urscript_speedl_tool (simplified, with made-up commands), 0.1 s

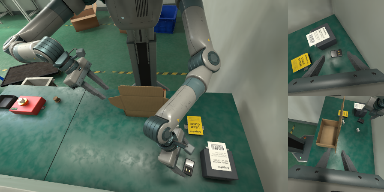R -230 479 374, 46 88 -6, -11 -1 -99, 46. L 121 616 96, 43 88 -21, -43 0 -90, 95. Base. Camera 1521, -7 81 58, 100 8 0

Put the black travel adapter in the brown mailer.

right: speedl(in_tool([0.000, 0.000, 0.000, 0.00, 0.00, 0.00]), a=5)
right: rq_move(163)
left: speedl(in_tool([-0.031, 0.000, 0.130, 0.00, 0.00, 0.00]), a=5)
left: rq_move(66)
set_base([0.000, 0.000, 0.00])
